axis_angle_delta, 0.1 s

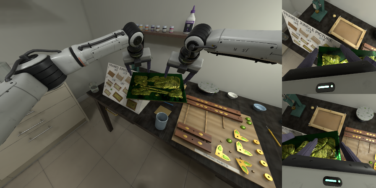R 643 -121 312, 52 -1 -85, -23 -96 -13, 100. L 683 93 315, 54 0 -84, 21 -97 14, 100. Base. Camera 153 11 593, 75 10 -65, 14 -99 0

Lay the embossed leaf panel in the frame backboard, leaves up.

right position: -0.1 1.7 0.4; rotation: 0.89 -0.20 0.41 2.9; gripper: 9.6
left position: -0.4 -1.7 0.1; rotation: -0.95 0.18 -0.24 2.2; gripper: 9.6
base: 0.8 0.0 1.1
